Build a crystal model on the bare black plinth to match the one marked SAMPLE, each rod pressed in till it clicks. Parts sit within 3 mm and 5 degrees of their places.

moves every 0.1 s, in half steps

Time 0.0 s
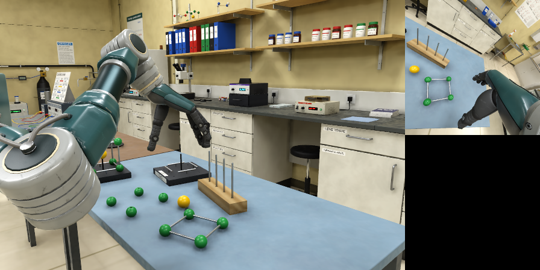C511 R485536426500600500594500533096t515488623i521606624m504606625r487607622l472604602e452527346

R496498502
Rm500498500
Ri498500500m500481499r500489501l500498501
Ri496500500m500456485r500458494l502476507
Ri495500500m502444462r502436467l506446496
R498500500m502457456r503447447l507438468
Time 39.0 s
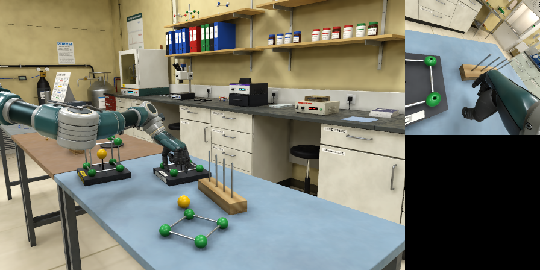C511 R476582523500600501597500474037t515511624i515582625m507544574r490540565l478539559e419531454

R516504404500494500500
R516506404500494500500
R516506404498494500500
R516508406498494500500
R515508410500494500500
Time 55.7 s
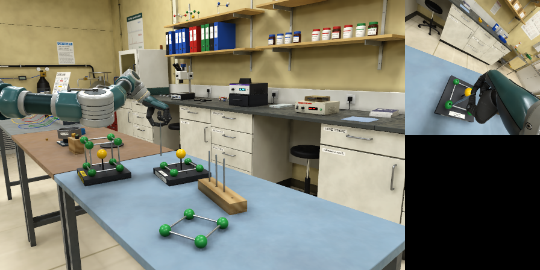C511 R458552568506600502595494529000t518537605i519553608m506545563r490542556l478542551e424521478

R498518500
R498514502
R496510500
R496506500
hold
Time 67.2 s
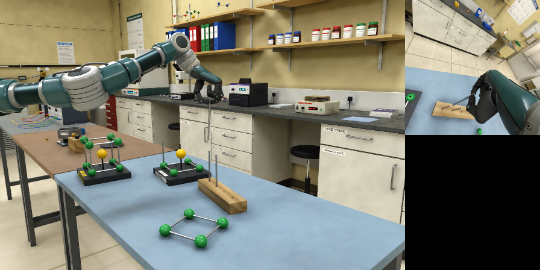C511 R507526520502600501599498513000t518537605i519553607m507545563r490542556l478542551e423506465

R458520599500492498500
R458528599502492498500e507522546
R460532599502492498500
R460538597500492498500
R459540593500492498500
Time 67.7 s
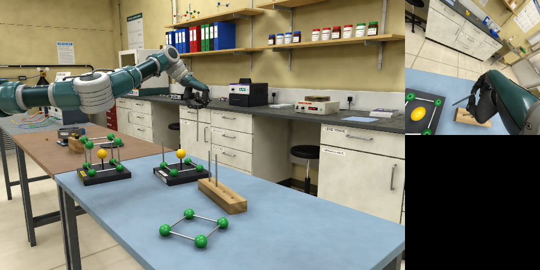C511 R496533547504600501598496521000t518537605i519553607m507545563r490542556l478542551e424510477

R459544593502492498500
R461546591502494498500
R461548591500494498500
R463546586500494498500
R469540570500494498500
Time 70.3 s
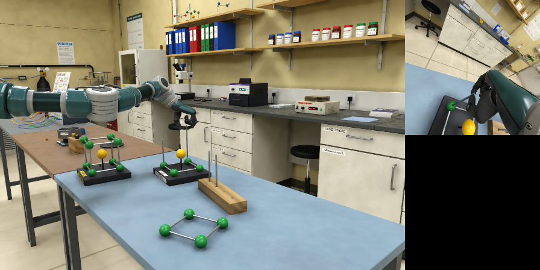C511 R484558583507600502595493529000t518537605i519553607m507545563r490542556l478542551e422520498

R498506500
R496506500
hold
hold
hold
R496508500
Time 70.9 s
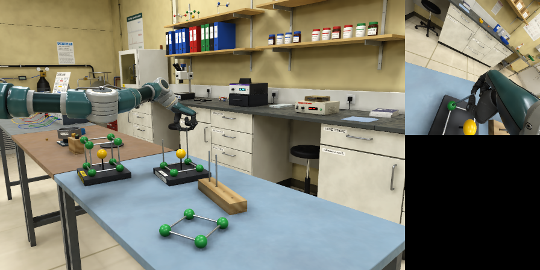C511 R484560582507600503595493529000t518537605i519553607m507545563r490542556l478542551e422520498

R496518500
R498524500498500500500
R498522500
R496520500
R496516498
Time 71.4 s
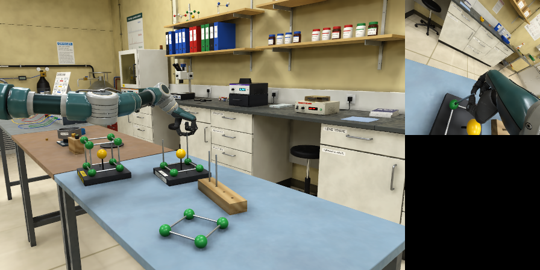C511 R484566583506600502595493529000t518537605i519553607m507545563r490542556l478542551e421523498

R496508498
hold
Rt500504499i501495498r500501499l500500499
R498498500
R498500500t500505498i501494497
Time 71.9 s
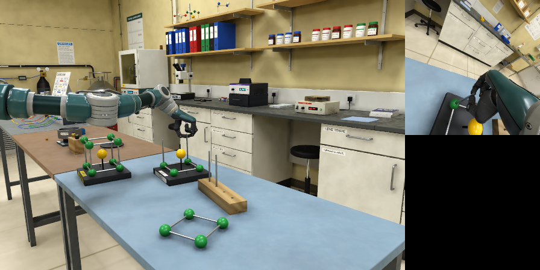C511 R484567582507600502595493529000t518537606i519553607m507545563r490543556l478542551e421523498

R498506500t500506497i501493496
R498514498t500507497
R498518498
R498516498
hold
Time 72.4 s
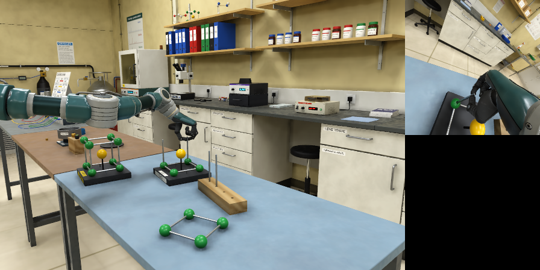C511 R484570582507600502595493529000t517537606i519553607m507545563r490543556l478542551e421525498

hold
R498498500
R498492500
hold
R496492498
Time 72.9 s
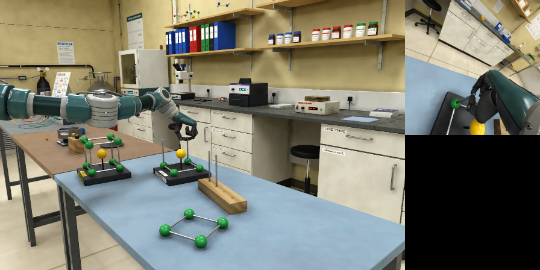C511 R484570582506600502595493529000t517537606i519553608m507545563r490543556l478542551e421525498

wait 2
Rt501506497i501494496
Rt500502499i500498499
Rt500499500i500501500
Rt500499500
Rt500498500i500502500
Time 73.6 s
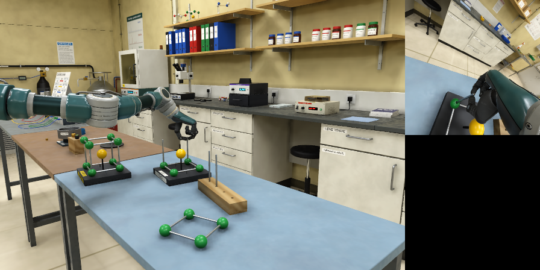C511 R484569582507600502595493529000t517536607i519554608m507545563r490543556l478542551e421524497

R496496502t500497500i500502499
R496478502t500494500i499508499m500500502r500499502l500499501
R498460498t500493500i499510500m500499505l501497503
R501458486t500496500i499508500m500500506r500499505l500499504e503488494
R507466469t500499500m500500506r500499504l501499503e504498477
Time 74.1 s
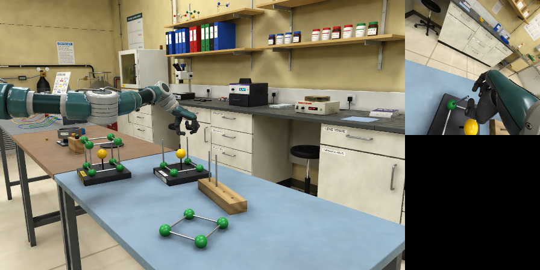C511 R485562581507600502595493529010t517528606i518564608m506544567r490542558l478539553e422522496

R518478440500502502500m500500506r500499507l501500506e507498455
R527482415m500499505r500499505
R532486402500502502500r500499504
R532490398498502504500r500500502l500500502
R532494398498502504500
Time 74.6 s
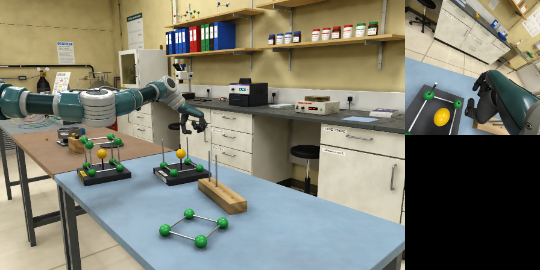C511 R492558561505600502596495528010t517529606i518565608m507543574r490540565l479539559e424521479

R534496398498502502500
R533498396498504502500
R533500396
R534502398500502502500
R532504398500502504500
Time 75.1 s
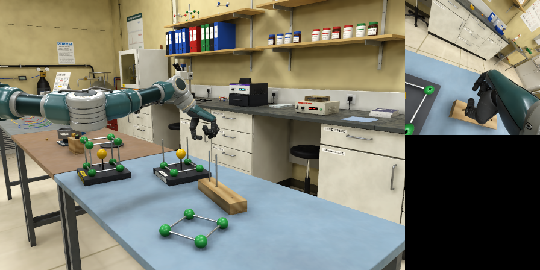C511 R503559531502600501597498525010t517529606i518565608m507543574r490540566l479539560e422520462

R532508398498502504500
R530512402498502502500
R522516425
R513518450500502500500
R506510477
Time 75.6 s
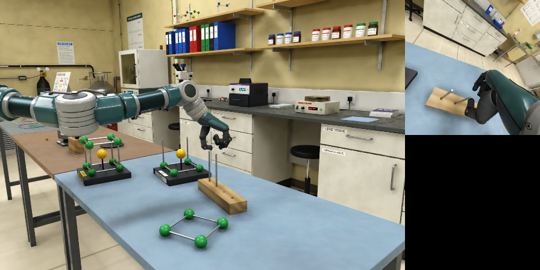C511 R510562509500600501597500524010t517529606i518565608m507543574r490540566l479539560e420521452

R499502494
hold
hold
R498512500t500502500i500498500
R498526502t500502499i500498499
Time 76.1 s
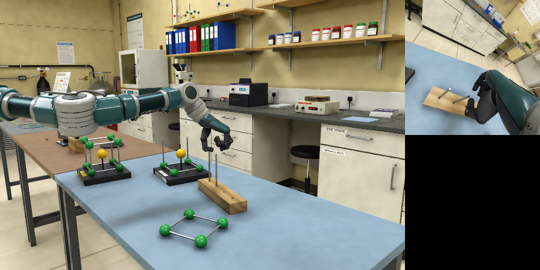C511 R511563508500600500597500524010t517529606i518565608m507543574r490540566l479539560e420521452

R498532502t500502500i500498500
R496526500t500502499i500498499
R496514500t501504499i501496499m500500498r500500498l500500498
R496504500t500499500i500499500m499500500r500499500l501500500
Rt500502499i500497499m500500499r500500499l500500499
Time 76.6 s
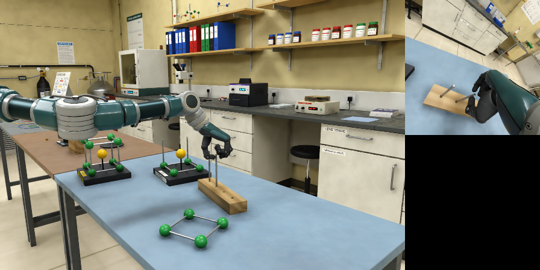C511 R511570508500600500597500524004t518533605i518561607m507543573r490540565l478539559e420524453

Rt500498501i500502501m500500502r500500501l500500501
Rt500501501i500499501
Rt500503501i500497501r500500501
hold
Rt500504500i501495500
Rt500503500i501495500
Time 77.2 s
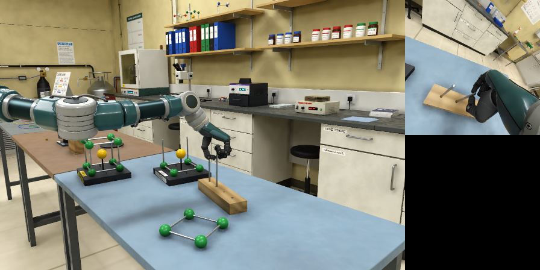C511 R511570508500600500597500524000t518536606i518558608m506543575r490540566l478539560e420524453

Ri501495500
Rt500502500i500495500
Rt500499499i500499499m500500499
Rt500502497i500497497m500500497r500500498l501500498
Rt501504496i501496496r500500497
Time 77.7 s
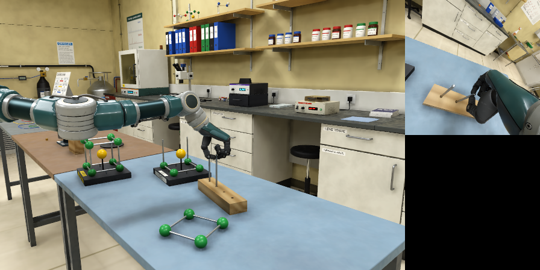C511 R511570508500600500597500524000t517536606i519554608m506543574r490540566l478539559e420524453

Ri501497498m500500497l501501497
Rt501505498i501496498m500500497r500500497
R496494500m500500497r500500497l501500497
R496478500m500500497l500500498
R496462500m500500497r500500497l500500498
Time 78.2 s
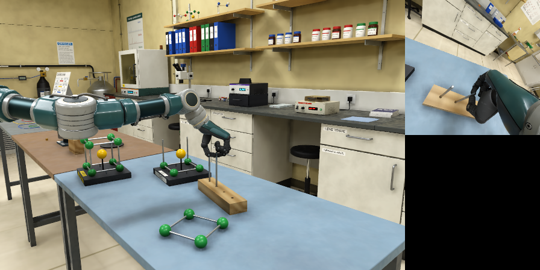C511 R511568508500600500597500524000t518537605i519554607m507543569r490540561l479540555e420523452

R494452501m500500497l500500498
R488452501
R466456504m500500497r500501497l500501498
R442460506
R417464511500498498500
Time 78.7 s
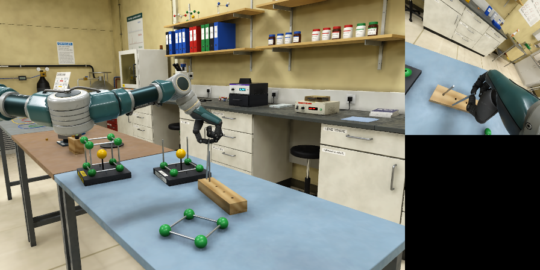C511 R503556508501600500597499524000t518537605i519554607m507543564r490541557l478541552e418519447

R400470523500496496500m500501498r500501499l500501499
R397478539
R403484556502496498500
R415490575502496498500m500501500r499501499
R429494586502496498500
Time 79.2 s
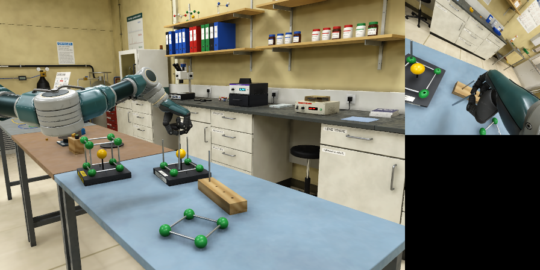C511 R480552519504600501596496527000t518537605i519554607m507545563r490542556l478542551e415518440

R446496598500496498500
R460498601500496498500
R475500585
R484502562
R491508533502500498500
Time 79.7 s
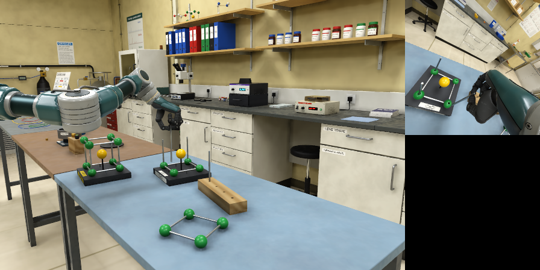C511 R471552544506600502596494529000t518537605i519554607m507545563r490542556l478542551e421520455

R495516511
R496520498
R498516498
R498512500
R496508502
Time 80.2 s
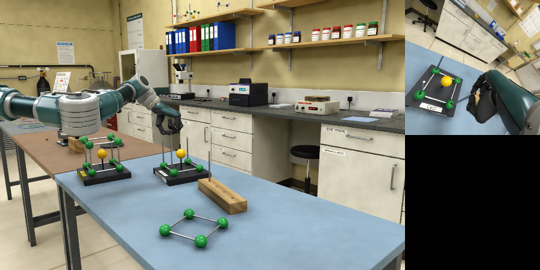C511 R471556544506600502596493529000t518537605i519554607m507545563r490542556l478542551e421522455

R496504500
hold
hold
hold
R498500504
R500500504
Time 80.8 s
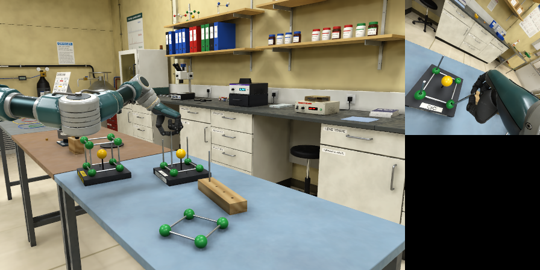C511 R471557544506600502595493529000t518537605i519554607m507545563r490542556l478542551e421522456

R502502504
R502502504
R502502504
R500502504
R498502504
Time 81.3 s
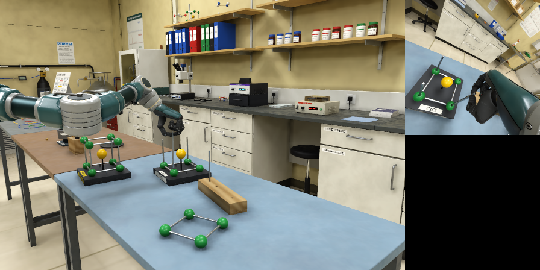C511 R472558545506600502595493529000t518537605i519554607m507545563r490542556l478542551e421522457

R498504502
R498506500
R496506500
R496506500
R496506500
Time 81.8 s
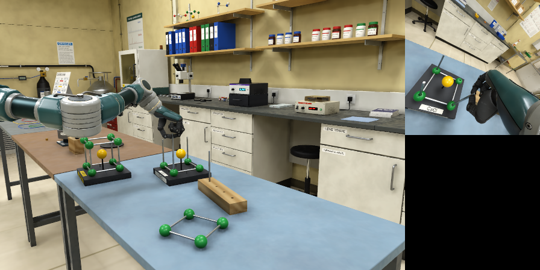C511 R472560545506600502595493529000t518537605i519554607m507545563r490542556l478542551e421523457

hold
hold
hold
R498508502
R496518502
R496524502
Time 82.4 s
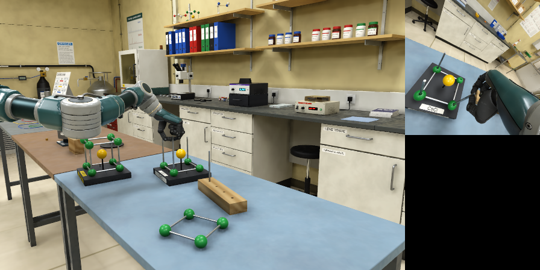C511 R472562545506600502595493529000t518537605i519554607m507545563r490542556l478542551e421524457

R496522500
R498520500
R498516500
hold
hold
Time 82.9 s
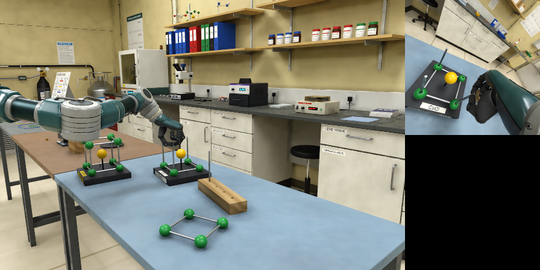C511 R472567545506600502595493529000t518537605i519554607m507545563r490542556l478542551e420526456

R496498500
hold
R496500500i501494497r500501500
R498506500t501506498i501493497
R498514500
R498518500i501493496
R498516500t501507497i501493496
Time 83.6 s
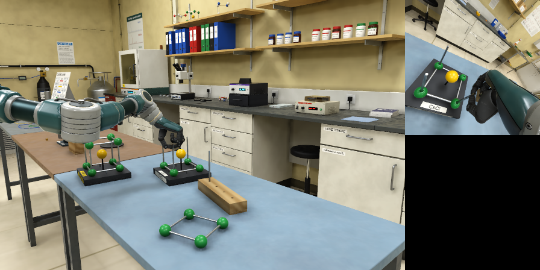C511 R472569545506600502595493529000t518537606i519553608m507545563r490543556l478542551e420527456

R498508500
hold
hold
R498498500
R498492500
R498490500
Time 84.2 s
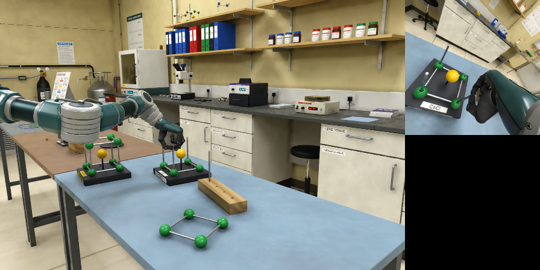C511 R472570545506600502595493529000t518537606i519553608m507545563r490543556l478542551e420527457

hold
hold
hold
R498494500500498500500t501504498i501496498
Rt500500499i500499500
Rt500499500i500501500
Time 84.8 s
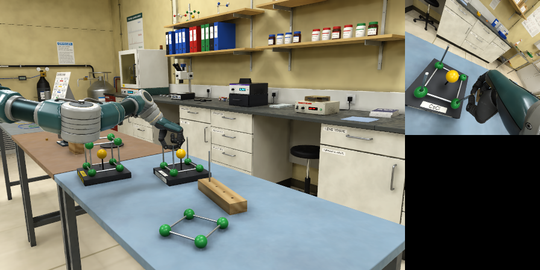C511 R472570545506600502595493530000t518536607i519553608m507545563r490543556l478542551e420527456

Rt500498500i500502500
R496498500i500503499
R496496500t500497500i500503499
R496478500t500492501i499510500m500499504r500499502l500499501
R498460498t499494500m500499506r500498506l501497503
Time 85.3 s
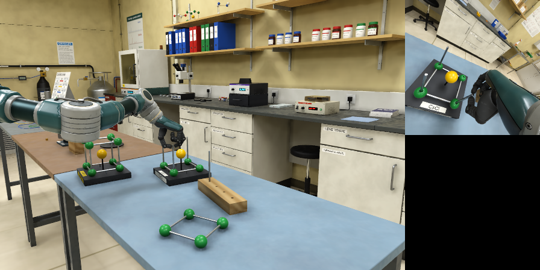C511 R472567545506600502595493530005t518532607i519558608m507545564r490543556l478541552e420526456

R505458493500502500500t500497499i499507500r500499505l501498505
R518468484m500500506r500499503l501499503
R541480468498502502500t500501500m500500505r500500502l500500502
R561490451498504504500m500500505r500500502l500500502
R574498442498504504500r500500503
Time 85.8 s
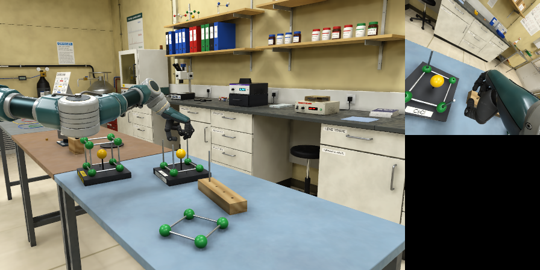C511 R481560538504600501596495528011t518529607i518565608m507544573r490541562l478539556e420523455

R578502438498504504500
R580506437498504504500r500500502l501500502
R576510442498504504500
R561510451500504502500r500499501
R543508465500504500500r500499501l500500501
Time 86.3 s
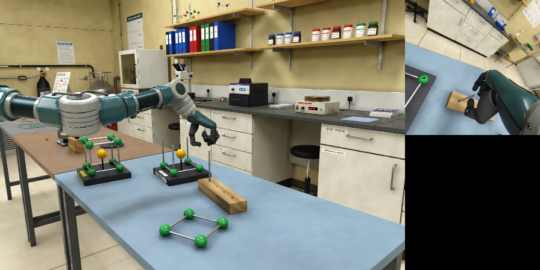C511 R501562524500600500597500525011t518529607i518565608m507544574r490541565l479539559e421522456

R520502482
R504498496
hold
hold
R498514500t500503499i500498500
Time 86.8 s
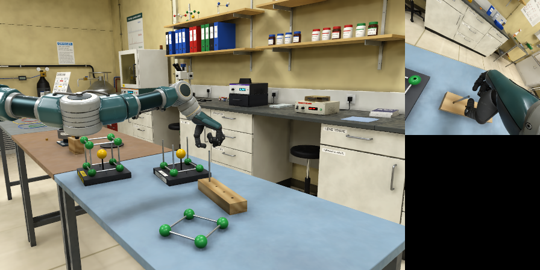C511 R505563520500600500597500523011t518529607i518565608m507544574r490540566l479539560e421522457

R498528500
R498532500t500502500
R498526500t500501499i500498499
R496516500t500504498i500496498m500500497r500500498l500500498
Rt500499500i500499500m500499500r500501500l501500500
